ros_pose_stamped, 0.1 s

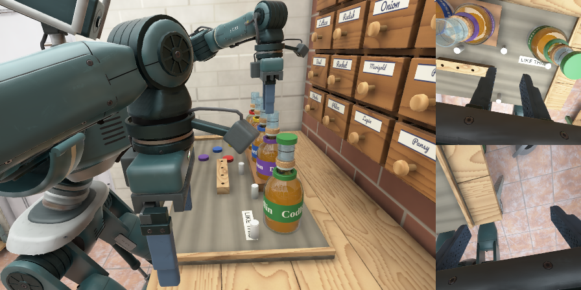R 310 -318 234, 0 0 -100, 0 -100 0, 110. L 496 48 300, 1 0 -100, -4 -100 0, 34. Base. Camera 371 -546 443, -2 93 -38, 100 0 -5
right_pose: {position: {x: 0.3100, y: -0.3180, z: 0.2336}, orientation: {x: 1.000, y: 0.000, z: 0.000, w: 0.000}}
right_gripper: {position: 0.1100}
left_pose: {position: {x: 0.4957, y: 0.0484, z: 0.2997}, orientation: {x: -1.000, y: 0.022, z: -0.005, w: 0.001}}
left_gripper: {position: 0.0338}
base: {forward: 0.0000, left: 0.0000, turn_left: 0.000}

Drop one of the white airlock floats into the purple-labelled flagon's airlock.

right_pose: {position: {x: 0.3098, y: -0.3181, z: 0.2335}, orientation: {x: 1.000, y: 0.000, z: 0.000, w: 0.000}}
left_pose: {position: {x: 0.4790, y: -0.0008, z: 0.2847}, orientation: {x: -0.999, y: 0.035, z: -0.005, w: 0.001}}
base: {forward: -0.0001, left: 0.0000, turn_left: 0.000}
